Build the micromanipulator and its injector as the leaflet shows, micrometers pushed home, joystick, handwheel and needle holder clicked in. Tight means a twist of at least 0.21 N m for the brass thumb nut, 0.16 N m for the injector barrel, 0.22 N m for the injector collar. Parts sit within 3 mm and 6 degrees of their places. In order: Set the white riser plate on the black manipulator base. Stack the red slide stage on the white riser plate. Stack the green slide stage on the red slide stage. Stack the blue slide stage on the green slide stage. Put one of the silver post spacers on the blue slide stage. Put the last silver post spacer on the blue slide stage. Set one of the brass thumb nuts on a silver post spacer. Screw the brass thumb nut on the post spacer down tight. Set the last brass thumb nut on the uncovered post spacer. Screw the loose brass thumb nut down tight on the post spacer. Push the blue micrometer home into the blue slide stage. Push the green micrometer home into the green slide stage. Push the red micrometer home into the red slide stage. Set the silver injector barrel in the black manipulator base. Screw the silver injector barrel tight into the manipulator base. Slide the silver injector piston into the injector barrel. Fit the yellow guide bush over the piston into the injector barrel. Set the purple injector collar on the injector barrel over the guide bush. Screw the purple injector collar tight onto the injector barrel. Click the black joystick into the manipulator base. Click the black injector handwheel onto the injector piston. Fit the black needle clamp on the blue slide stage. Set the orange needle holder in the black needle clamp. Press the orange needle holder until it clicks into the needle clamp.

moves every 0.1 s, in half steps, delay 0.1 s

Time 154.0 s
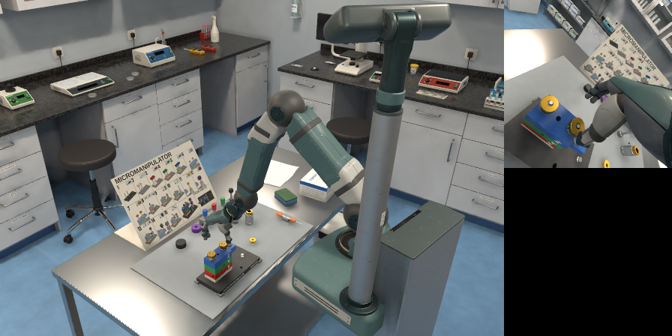C529 R465741561500600500417500556079t508498623i524592625m507592625e519607529

R450500520t509501501
R472500547500506500500t504504501
R504500556500510500500t500506501
R532500542500510500500t494507501
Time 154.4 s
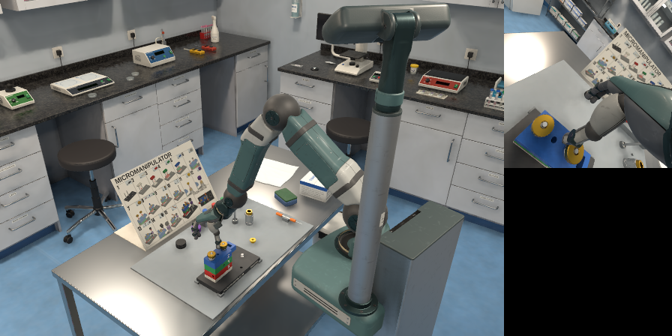C529 R460741567500600500418500558076t527501624i524592625m507592625e518609532

R550500515500508500500t489502500
R547502481500502500500t490497499
R528502453502494501500t493493499
R497502446500490500500t498491499
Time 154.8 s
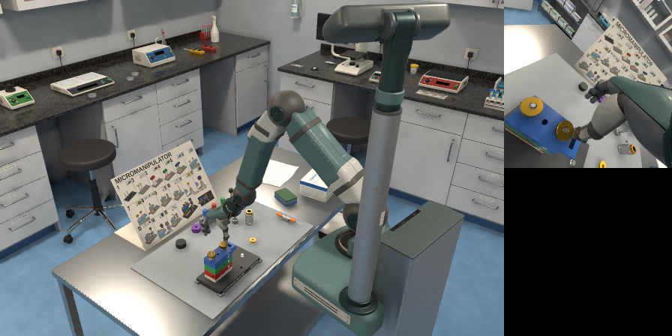C529 R468741564500600500419500558073t509504624i524592625m507592625e521607532

R466500457500488500500t502492500
R450500485500492500500t506497500
R451500518t507502501
R471500544500504500500t504506501
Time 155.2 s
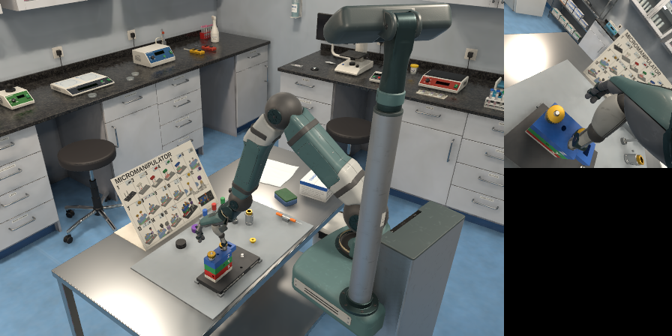C529 R460741563500600500416500555082t519495624i524592625m507592625e517609530

R502500557500510500500t499508501
R530500543499510502500t493508501
R549502517502508501500t485505500
R547502481502500501500t488499499
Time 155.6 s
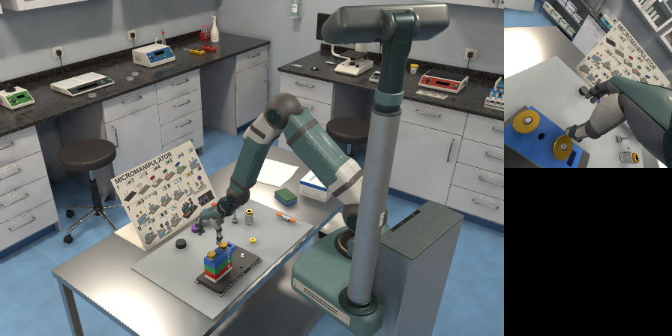C529 R466741570500600500421500561069t516508625i524592625m507592625e520609533

R527500451500494500500t492494499
R507500453500492500500t496495500
R500500474t502494500
R499500493t505497500
